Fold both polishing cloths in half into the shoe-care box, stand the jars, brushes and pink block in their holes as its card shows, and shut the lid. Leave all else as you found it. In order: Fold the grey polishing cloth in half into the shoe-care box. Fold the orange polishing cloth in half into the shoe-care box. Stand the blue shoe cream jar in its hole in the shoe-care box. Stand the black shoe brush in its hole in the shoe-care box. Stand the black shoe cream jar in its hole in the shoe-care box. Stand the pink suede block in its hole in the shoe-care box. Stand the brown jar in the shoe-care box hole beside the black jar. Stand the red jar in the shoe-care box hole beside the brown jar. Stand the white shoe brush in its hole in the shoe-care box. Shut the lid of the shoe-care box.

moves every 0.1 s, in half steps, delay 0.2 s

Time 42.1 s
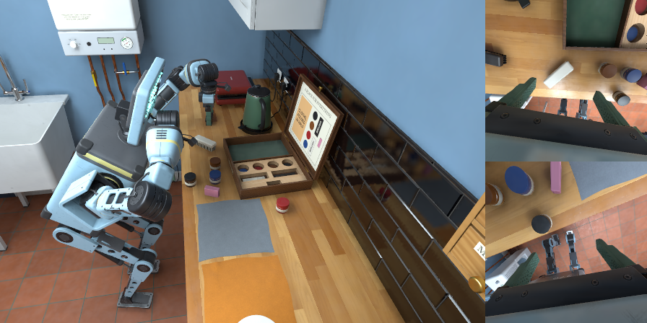C538 R440689475500600499503499400110e439657402 L467676555500600501503501400110e426653612

hold
R500496500e509508504 L500496500e507506501
R498484501e524518512 L498484501e517512498
R498472501e533518519 L498470501e516498496
R500460500e529510521 L498458501e504474495
R499448498e524498524 L499448498e496456493
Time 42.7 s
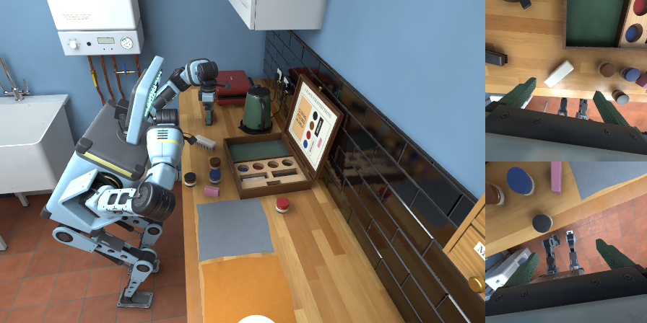C538 R440686475500600499503499400110e441659404 L467674555500600500503500400110e428654612

R499448498e514482518 L499448498e494454492
R500454500e502468508 L500454500e493456495
R500460500e494462501 L500460500e495460498
R500460500e493460499 L500460500499500498500e495460498
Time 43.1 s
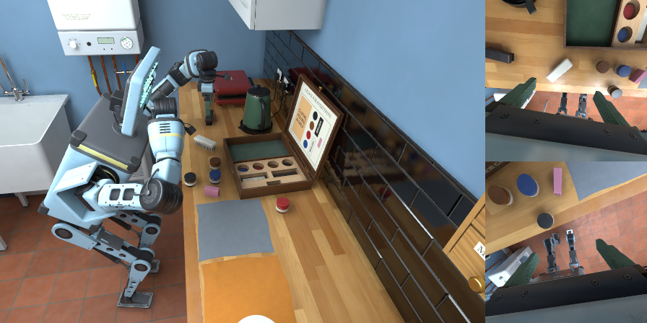C538 R440675475500600499503499400110e446658408 L466663555500600500503500400110e428646611

R500460500e493460499 L500460500e495458498
R500458500e493458499 L500458500e494458497
R501460502501500497500e493458499 L500460500e495458496
R500460500e493458499 L500460500e495458496
